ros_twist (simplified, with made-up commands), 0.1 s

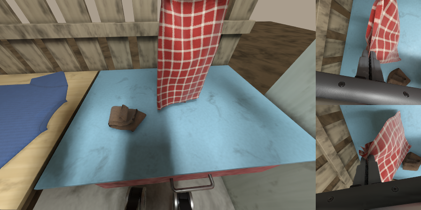R 512 -129 515, 40 18 -90, -89 -13 -43, 3. L 494 0 517, 45 -29 -85, -90 -13 -43, 2. Base. Head 3 46. Camera 119 4 505, 70 4 -72, 5 -100 0

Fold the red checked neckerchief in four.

right_twist: {linear: {x: 0.179, y: 0.027, z: 0.003}, angular: {x: 0.02, y: -0.22, z: 0.01}}
right_gripper: {position: 0.004}
left_twist: {linear: {x: 0.179, y: 0.027, z: 0.006}, angular: {x: -0.03, y: -0.22, z: -0.03}}
left_gripper: {position: 0.001}
cmd_vel: {linear: {x: 0.000, y: 0.000}, angular: {z: 0.00}}
head: {pan: 0.00, tilt: 0.00}
